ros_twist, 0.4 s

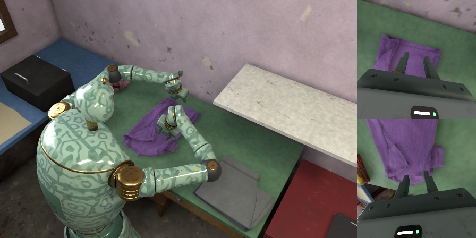R 453 -39 106, -6 38 -92, 32 -87 -38, 37. L 696 91 105, 40 11 -91, 23 -97 -2, 40. Base. Camera -210 -841 1296, 48 50 -72, 72 -69 0

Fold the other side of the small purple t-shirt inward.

right_twist: {linear: {x: 0.012, y: -0.062, z: 0.025}, angular: {x: -0.52, y: -0.05, z: -0.20}}
right_gripper: {position: 0.040}
left_twist: {linear: {x: 0.007, y: -0.096, z: 0.026}, angular: {x: -0.25, y: 0.01, z: -0.10}}
left_gripper: {position: 0.040}
cmd_vel: {linear: {x: 0.000, y: 0.000}, angular: {z: 0.000}}
